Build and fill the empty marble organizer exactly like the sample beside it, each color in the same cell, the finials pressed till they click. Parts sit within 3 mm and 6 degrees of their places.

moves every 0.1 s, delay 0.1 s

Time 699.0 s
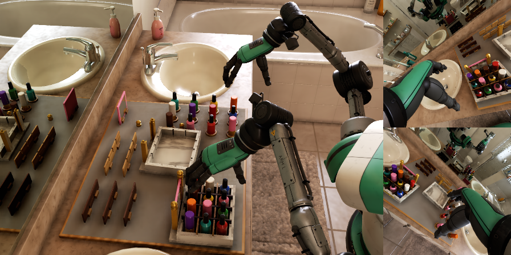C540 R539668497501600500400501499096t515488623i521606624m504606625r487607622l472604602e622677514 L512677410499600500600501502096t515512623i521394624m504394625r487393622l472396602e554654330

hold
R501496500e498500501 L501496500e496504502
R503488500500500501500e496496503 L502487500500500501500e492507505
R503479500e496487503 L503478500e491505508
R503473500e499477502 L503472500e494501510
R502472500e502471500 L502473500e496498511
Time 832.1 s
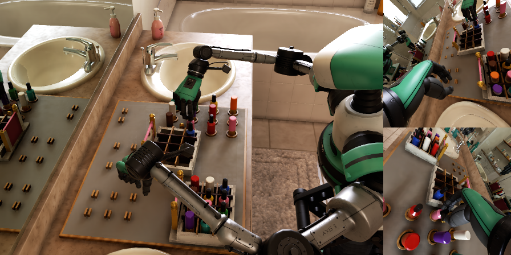C540 R497726532498600496452496412008t515533624i524555625m506557625r490540565l478539559e586696574 L467696422499600500539501408014t515468624i524439625m506439626r490460566l479460559e541677358

Rt501511497i499494498m500495498r500500497l501501497
Rr500500497
Rl500500498
Rr500500497l500500498
hold
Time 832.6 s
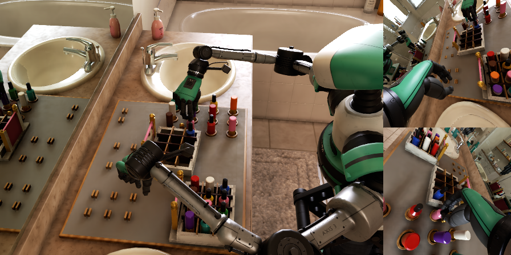C540 R497726532498600496452496412006t515535624i524555625m506557625r490540560l479540555e586696574 L467696422499600500539501408014t515468624i524439625m506439626r490460566l479460559e541677358

Ri498494498r500501497l500501498
hold
Rt501512496m500494498l500501498
R500497500r499501499
R501488500l500501499
R501477500m499494497r500501499
R500464498
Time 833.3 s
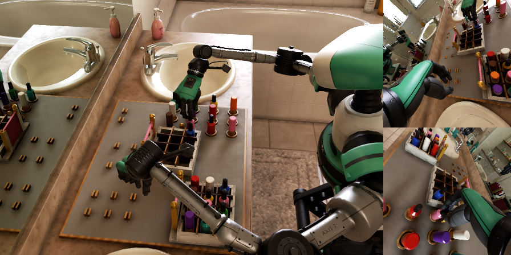C540 R497724533498600496452496412006t515535624i524555625m507557625r490541557l478541551e586695574 L467696422499600500539500408014t515468624i524439625m506439626r490460566l479460559e541677358

R500455496500501500500
R500453490500507499500t502515495i498492497m500493497r499501499
R499456484500513499500t502516495
R499467472500516500500
R498479462500518500500r500501500
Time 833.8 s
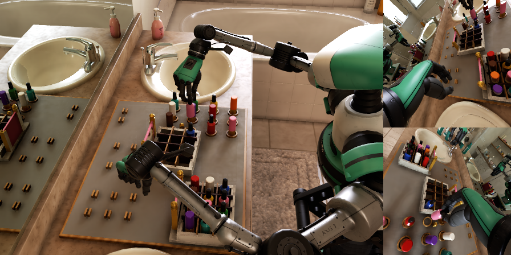C540 R497703529498600497444496417006t515535624i524555625m506557625r490542556l478542551e581690573 L467696422499600500539500408014t515468624i524439625m506439626r490460566l479460559e541677358

R498491455500519500500e489496495
R497499455500518501500e488497494
R498513464500514501500
R499524476499510500500
R500526488499505500500
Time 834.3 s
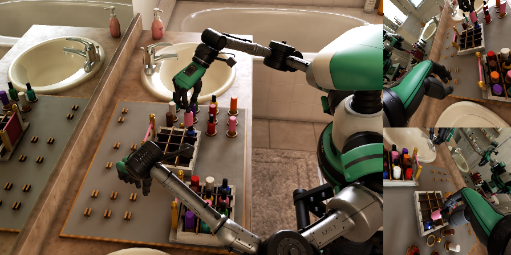C540 R495700508497600498422496438006t515535624i524555625m507557625r490543556l478542551e576688570 L467696421499600500539500408014t515468624i524439625m506439626r490460566l479460559e541677358

R501521496
R501512500
R500504500500500500500
hold
hold
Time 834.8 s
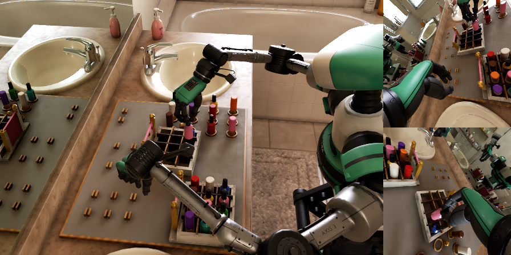C540 R495709505497600498419496442006t515535624i524555625m507557625r490543556l478542551e577692570 L467696422499600500539501408014t515468624i524439625m506439626r490460566l479460559e541677358

hold
R501508500500501501500
R501518499500501502500
R501525499
R500524500
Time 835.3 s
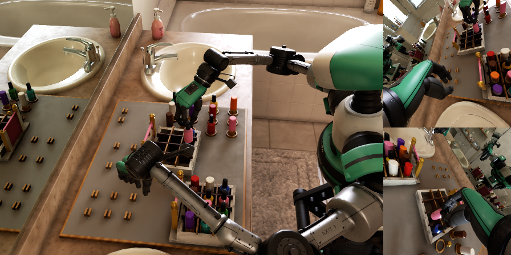C540 R495714505495600498418495442006t515535624i524555625m507557625r490543556l478542551e579693571 L467696422499600500539501408014t515468624i524439625m506439626r490460566l479460559e541677358

R500520501
R500515500
R501510500
R500506500
R500503500
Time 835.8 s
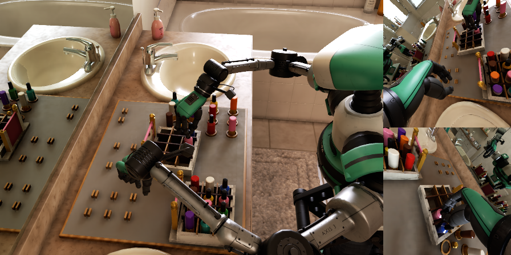C540 R495722505495600498418495442006t515535624i524555625m507557625r490543556l478542551e581696571 L467696422499600500539501408014t515468624i524439625m506439626r490460566l479460559e541677358

R500502500t501512496i499494498m499494497
Rt500504499i500498499m500498499
Rt500499500i500501500m500501500
Rt500499500m500501500
Rt500498500i499502500m500502500
Rt500498500i500502500m500502500
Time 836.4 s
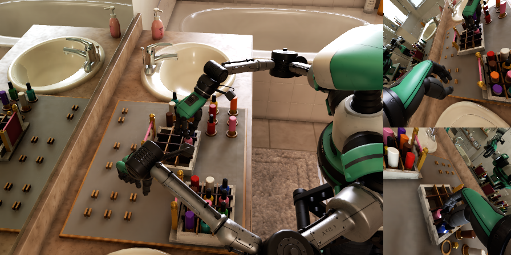C540 R495723505495600498418495442009t515533624i524556626m506559625r490543556l478542551e581696571 L467696422499600500539501408014t515468624i524439625m506439626r490460566l479460559e541677358

Rt500494500i500508500m500506500r500499501l500499501
Ri500509500m500507500r500499502l500500503
Rt500497500m500505500r500498506l500499503
Ri500503500r500499504l501498506
Rr500499506
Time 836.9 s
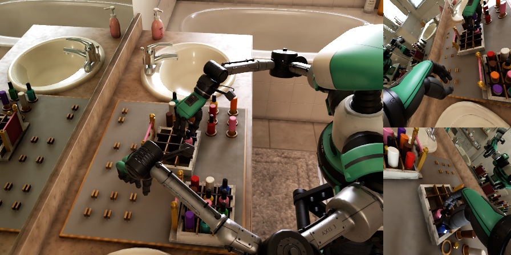C540 R495723505495600498418495442023t514528624i524566625m506566625r490541560l478541554e581696571 L467696422499600500539501408014t515468624i524439625m506439626r490460566l479460559e541677358

Rr500499505l500500503
Rr500499503l500500502
Rr500500502
hold
R500498500
R500487500
R501476504t500499500i500501500m500501500
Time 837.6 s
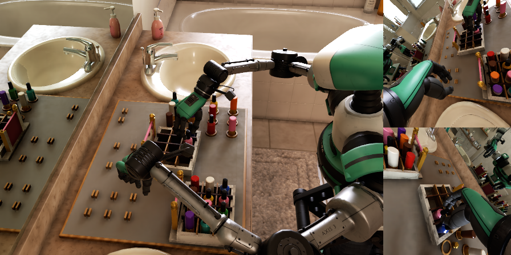C540 R495723505495600498418495442023t515528624i524566625m506566625r490540566l478539559e581696571 L467696422499600500539501408014t515468624i524439625m506439626r490460566l479460559e541677358

R502475520500497500500
R504482538500493500500
R505490551500492500500
R505496555500492499500
R505501556500491499500e521490510
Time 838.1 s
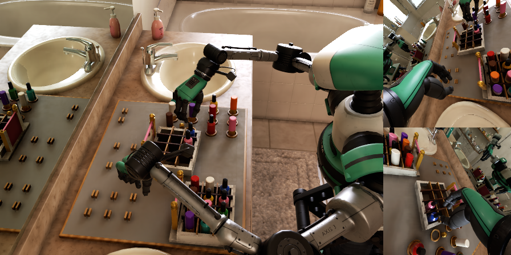C540 R496713518495600497423494436025t514527624i524567625m506567625r490540566l478539559e586692575 L467696421499600500539501408014t515468624i524439625m506439626r490460566l479460559e541677358

R505502556500491499500
R506503556500491499500
R505503555500492499500
R504503551501492500500
R504503544501493500500
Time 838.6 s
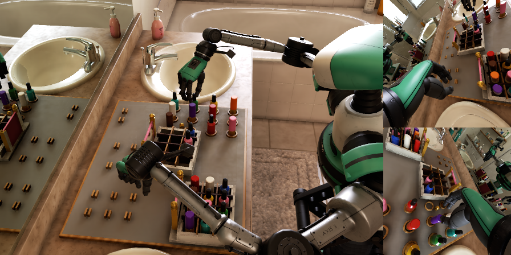C540 R499714548497600496434495425025t514527624i524567625m506567625r490540566l478539559e594688578 L467696422499600500539501408014t515468624i524439625m506439626r490460566l479460559e541677358

R504502533501495500500
R503500523500497499500
R501500512500498499500
hold
R500500500501500500500
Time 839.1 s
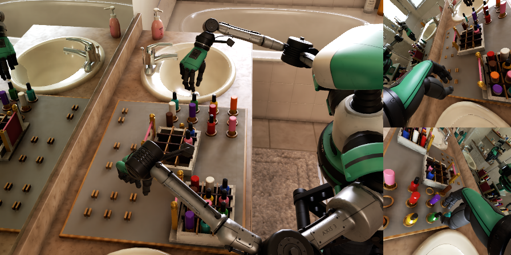C540 R501715564498600495440495420025t514527624i524567625m506567625r490540566l478539559e594688578 L467696422499600500539501408014t515468624i524439625m506439626r490460566l479460559e541677358

hold
hold
hold
R500510500
R499520500t501503500i500497500m500497500
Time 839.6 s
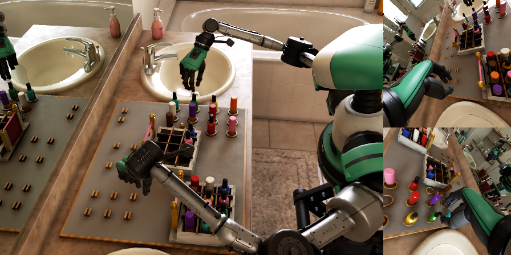C540 R501716564498600496440496420025t514527624i524567625m506567625r490540566l478539559e594688578 L467696422499600500539501408014t515468624i524439625m506439626r490460566l479460559e541677358

R499522500501500500500t501505500i500495500m500495500
R500518501i500495500m500495500
R500513500t500504500i500494500m500495500
R500508500t500504500i500494500m500495500
Rt500504500i500494500m500495500
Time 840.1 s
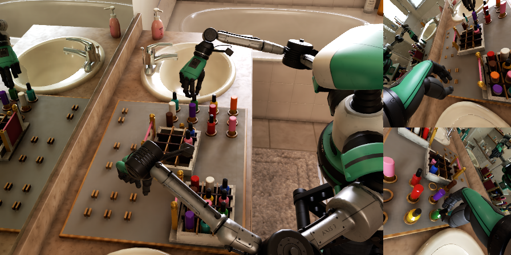C540 R500725564498600497440496420013t515532624i524560626m506560625r490540566l478539559e595691578 L467696422499600500539501408014t515468624i524439625m506439626r490460566l479460559e541677358

R501501500t500504500i500494500m500495500
Rt500499500i500499500m500494500
Rt500504499i499497499m500498499
Rt501512496i498494497m499497497r500500498l501500498
Rt501515495m499497497r500500497
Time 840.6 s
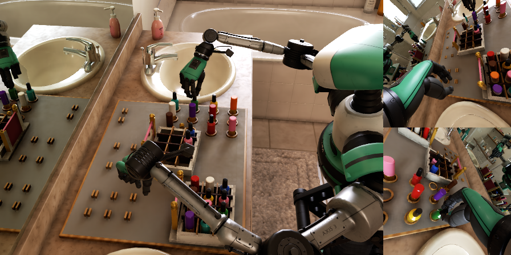C540 R501726564498600497440496420008t515533625i524556626m506556626r490540566l478539559e595691578 L467696422499600500539501408014t515468624i524439625m506439626r490460566l479460559e541677358

Rm500495498r500500497l501501497
Ri499493498m500494498r500500497
Rt502512497r500500497l501500498
Ri498492497r500500497l500500498
hold
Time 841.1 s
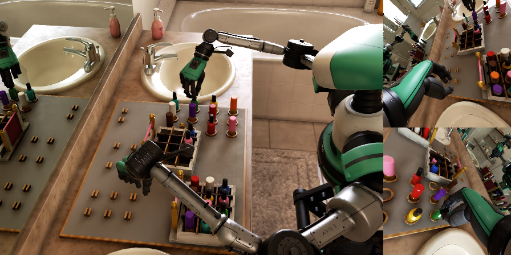C540 R500726564498600497440496420006t515535624i524556626m506556625r490540561l479540555e595691578 L467696422499600500539501408014t515468624i524439625m506439626r490460566l479460559e541677358

Rr500501497l500500498
hold
Rr500501497l500501498
R500498500
R500489500
R500476499t502512496i499493498r500501499l500501499e497492501
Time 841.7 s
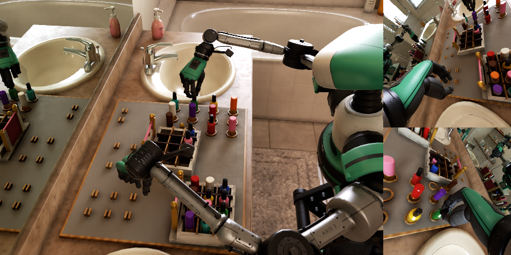C540 R500726564498600497440496420006t515535624i524556626m506556625r490541557l478541552e595691578 L467696422499600500539501408014t515468624i524439625m506439626r490460566l479460559e541677358

R500463497e495489501
R500455493t502513495r499501499
R499456482500503500500t502514495i498491497m500493497r499501499
R497462470500505500500t502516494i497490496m500493496
R496475458500506500500m499492496
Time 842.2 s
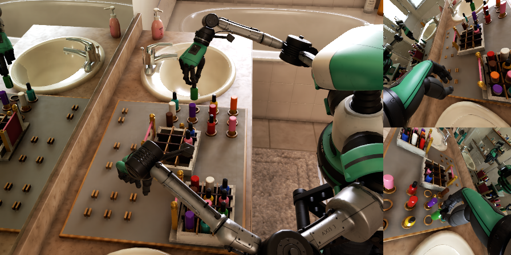C540 R500708560497600497439496421005t515535624i525556626m506556625r490542556l478542551e592686578 L467696422499600500539500408014t515468624i524439625m506439626r490460566l479460559e541677358

R495487449499507500500t502517494
R495494445499507500500
R495494446500507500500
R494494446500507500500e484500493
R495494445499507500500
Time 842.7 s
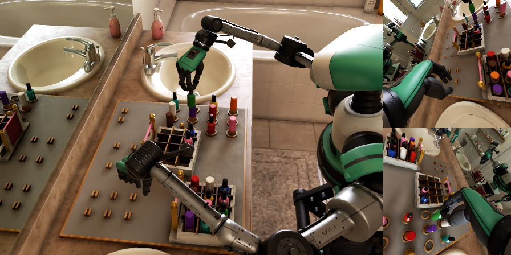C540 R497700535497600498430497429005t515536624i524556626m505556625r490543556l478542551e587687576 L467696422499600500539500408014t515468624i524439625m506439626r490460566l479460559e541677358

R495494445499506501500
R495495446500506501500
R494497446500507500500
R495500448499507500500
R496513460499505500500
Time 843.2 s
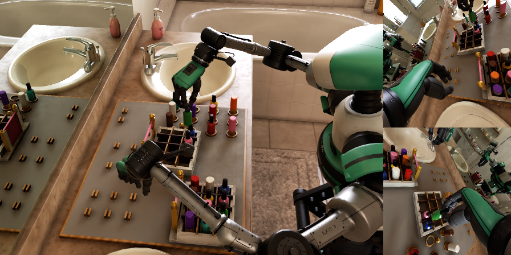C540 R494698506497600498422497438005t515536624i524556626m505555625r490543556l478542551e574687569 L467696422499600500539500408014t515468624i524439625m506439626r490460566l479460559e541677358

R498524475500503500500
R499527489
R500520497
R501512500
hold
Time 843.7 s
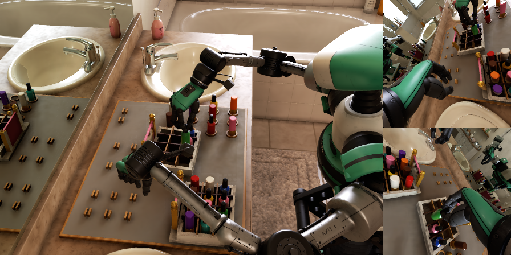C540 R493707494497600498419497442005t515536624i524556626m505555625r490543556l478542551e569692565 L467696422499600500539500408014t515468624i524439625m506439626r490460566l479460559e541677358

hold
hold
hold
R500509501498500501500e506501504
R501520501497500501500
